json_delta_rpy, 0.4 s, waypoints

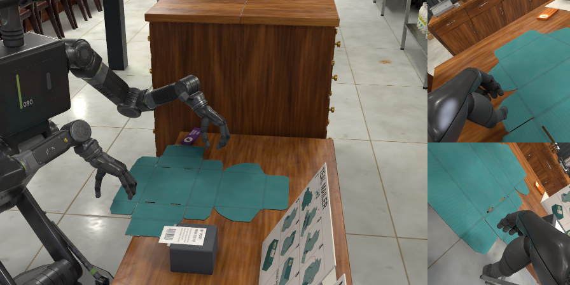R 387 -23 62, 3 -12 -99, 77 63 -5, 79, tips 15 0 125, 21 93 126, 4 94 126, -12 94 122, -28 96 107. L 476 391 76, 11 -25 -96, -95 -30 -3, 23, tips 15 -30 123, 21 -67 124, 4 -70 124, -13 -68 122, -28 -70 109. Base. Camera 1431 -1105 929, -48 76 -43, 84 53 0

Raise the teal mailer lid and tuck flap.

{"right": {"position": {"x": -8.4, "y": 38.5, "z": -0.7}, "rotation": {"roll": -0.1, "pitch": -2.3, "yaw": 19.3}, "grip": 0.88, "thumb": {"thumb_x": 0.0, "thumb_y": -2.2, "thumb_z": 0.0}, "index": {"index_x": 0.0, "index_y": 3.4, "index_z": 0.0}, "middle": {"middle_x": 0.0, "middle_y": 2.0, "middle_z": 0.0}, "ring": {"ring_x": 0.0, "ring_y": 3.6, "ring_z": 0.0}, "little": {"little_x": 0.1, "little_y": 2.6, "little_z": -0.8}}, "left": {"position": {"x": 68.7, "y": 35.9, "z": 1.0}, "rotation": {"roll": -11.0, "pitch": -7.0, "yaw": 6.2}, "grip": 0.17, "thumb": {"thumb_x": -0.3, "thumb_y": -0.9, "thumb_z": 1.9}, "index": {"index_x": 0.0, "index_y": 5.3, "index_z": 1.4}, "middle": {"middle_x": 0.0, "middle_y": 7.0, "middle_z": 1.5}, "ring": {"ring_x": 0.0, "ring_y": 7.2, "ring_z": 0.0}, "little": {"little_x": -0.1, "little_y": 7.7, "little_z": 0.0}}, "base": {"forward": 0.3, "left": 0.1, "turn_left": 0.0}}
